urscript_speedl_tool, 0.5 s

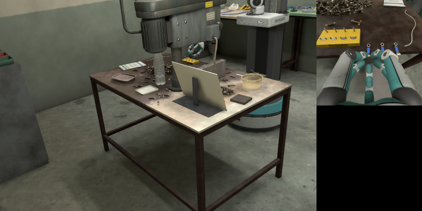R 224 705 2496, -72 51 -47, 2 69 72, 24, tips 0 -20 147, 19 -6 146, 11 16 146, -11 16 146, -19 -6 146. Base. Camera 728, -4 42 91, 100 9 0

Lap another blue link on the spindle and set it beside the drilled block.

speedl(in_tool([-0.009, 0.004, 0.056, -0.01, 0.01, 0.01]), a=5)
rq_move(216)
set_thumb([0.000, 0.000, 0.000])
set_index([0.000, 0.000, 0.000])
set_middle([0.000, 0.000, 0.000])
set_ring([0.000, 0.000, 0.000])
set_little([0.000, 0.000, 0.000])
set_base([0.000, 0.000, 0.000])
